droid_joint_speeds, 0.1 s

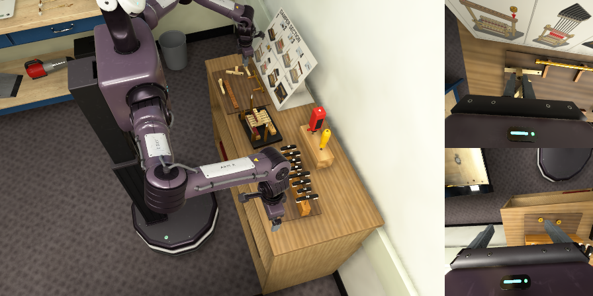R joints 5 108 -19 107 -71 14 106, 362 -496 213, 0 0 -100, 0 100 0, 110. L joints 90 42 -123 66 -59 13 -60, 557 364 58, 0 0 -100, 5 -100 0, 13. Torso joints 839. Base. Camera 149 -869 1229, 11 54 -83, 96 -26 -4

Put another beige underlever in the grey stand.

[0.00, 0.00, -0.01, 0.00, 0.00, 0.00, 0.00, 0.00, 0.03, 0.01, 0.00, 0.02, -0.02, 0.00, 0.00, 1.00, 0.000, 0.000, 0.000, 0.00]
